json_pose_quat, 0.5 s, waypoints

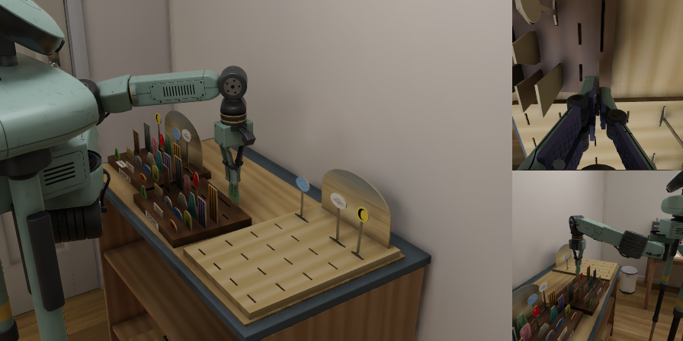R 698 69 140, 0 -1 -100, 98 -20 0, 2. Base. Camera -196 -957 784, 62 66 -42, 73 -68 1
{"arm": {"position": [0.698, 0.069, 0.140], "rotation": [0.001, 0.774, 0.633, -0.003], "gripper": 0.002}, "base": [0.000, 0.000, 0.000]}

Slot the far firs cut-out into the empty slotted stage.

{"arm": {"position": [0.696, 0.181, 0.136], "rotation": [0.000, 0.779, 0.627, -0.001], "gripper": 0.000}}
